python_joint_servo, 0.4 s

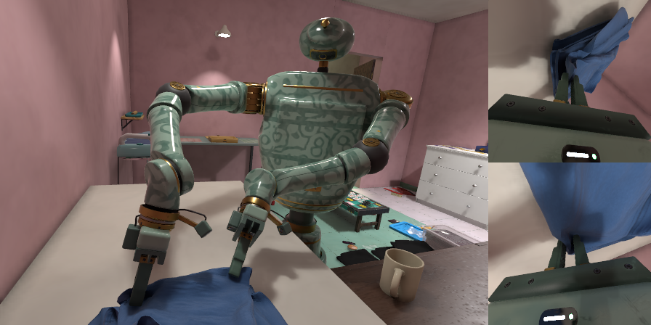R joints 93 39 -120 68 95 -57 120, 620 -360 893, 33 -13 -93, 88 41 25, 16. L joints 69 -21 -99 52 35 -72 37, 546 -202 909, 77 -18 -61, 64 22 74, 7. Torso joints 370. Base. Camera 976 -158 1227, -97 -9 -22, -11 99 7
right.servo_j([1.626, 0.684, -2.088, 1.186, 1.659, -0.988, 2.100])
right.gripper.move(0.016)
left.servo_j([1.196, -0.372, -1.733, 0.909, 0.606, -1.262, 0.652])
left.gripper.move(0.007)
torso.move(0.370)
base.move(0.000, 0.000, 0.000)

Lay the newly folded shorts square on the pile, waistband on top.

right.servo_j([1.617, 0.664, -2.079, 1.154, 1.673, -0.989, 2.084])
right.gripper.move(0.007)
left.servo_j([1.196, -0.372, -1.733, 0.907, 0.608, -1.260, 0.650])
left.gripper.move(0.005)
